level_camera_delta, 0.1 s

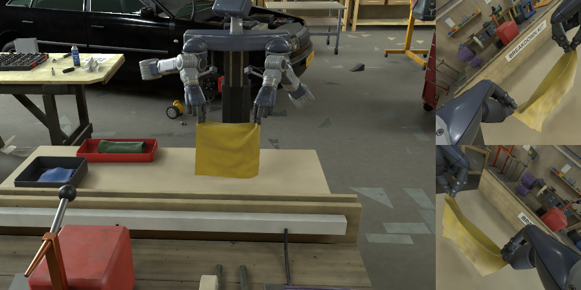R -71 631 1582, 7 100 2, 25 0 -97, 0, tips 13 41 125, 23 48 125, 4 51 125, -10 43 56, -22 42 51. L 153 634 1570, -10 99 3, 33 0 95, 0, tips 14 -45 124, 26 -47 125, 6 -51 126, -10 -42 56, -22 -42 51. Base. Camera 1744, 0 43 90, 100 1 0

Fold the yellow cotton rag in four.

R500500500t505527488i497487495m501487492r500500500l500500500 L500500500500500500501t503476488i494510495m498513493r500500500l501501501 B500500500
